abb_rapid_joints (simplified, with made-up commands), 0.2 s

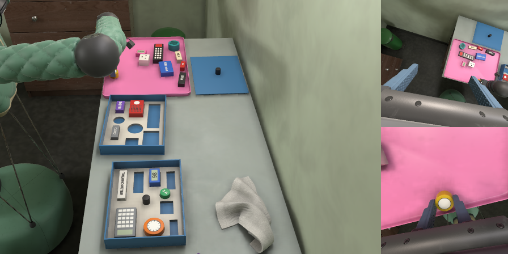R joints 108 27 -109 124 -82 73 100, 564 29 34, 0 0 -100, -12 -99 0, 36. L joints 137 68 -91 117 105 -103 50, 584 386 478, 43 0 -90, 0 -100 0, 110. Torso joints 547. Base. Camera 659 -1447 966, 12 75 -65, 99 -14 2
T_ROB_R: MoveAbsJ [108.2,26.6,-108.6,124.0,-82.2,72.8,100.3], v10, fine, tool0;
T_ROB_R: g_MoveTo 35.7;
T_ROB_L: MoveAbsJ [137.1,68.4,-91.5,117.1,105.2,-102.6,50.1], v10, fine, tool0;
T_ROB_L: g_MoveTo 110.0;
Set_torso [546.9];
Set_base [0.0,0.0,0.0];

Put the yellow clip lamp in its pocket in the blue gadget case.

T_ROB_R: MoveAbsJ [109.3,26.9,-107.4,124.0,-80.4,73.9,99.8], v100, fine, tool0;
T_ROB_R: g_MoveTo 25.9;
